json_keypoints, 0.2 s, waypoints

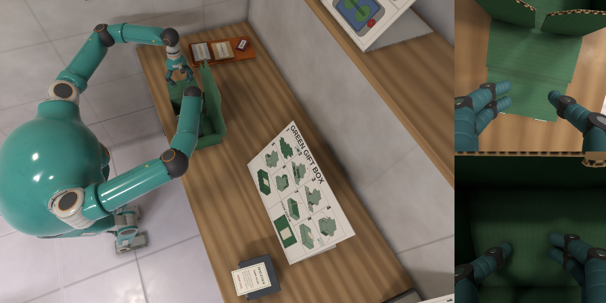R 548 48 869, 1 0 -100, -3 100 0, 45, tips 0 -32 145, 12 31 146, -12 31 146. L 550 296 911, 4 -13 -99, -99 -11 -2, 47, tips 0 32 145, 12 -32 146, -12 -32 146. Base. Camera 399 -647 1979, 19 44 -88, 94 -35 3
{"right": {"points": [547.6, 47.8, 989.2, 549.4, 15.3, 869.2, 547.4, 80.7, 869.2], "thumb": [0.0, -31.6, 145.3], "index": [11.5, 30.9, 146.2], "middle": [-11.5, 31.0, 146.3]}, "left": {"points": [545.2, 311.2, 1029.7, 516.8, 292.0, 910.0, 582.9, 299.4, 911.6], "thumb": [0.0, 31.7, 145.0], "index": [11.5, -32.2, 146.4], "middle": [-11.5, -31.7, 146.2]}, "base": [0.0, 0.0, 0.000]}

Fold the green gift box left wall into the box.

{"right": {"points": [548.0, 50.8, 973.3, 549.3, 7.9, 854.3, 546.8, 88.2, 852.4], "thumb": [0.0, -34.2, 146.1], "index": [11.5, 42.8, 149.1], "middle": [-11.5, 42.2, 148.0]}, "left": {"points": [544.8, 359.1, 1021.5, 519.0, 353.0, 900.9, 576.4, 358.8, 902.2], "thumb": [0.0, 27.1, 145.7], "index": [11.5, -27.9, 147.0], "middle": [-11.5, -27.9, 146.8]}, "base": [-0.4, -0.4, 0.000]}
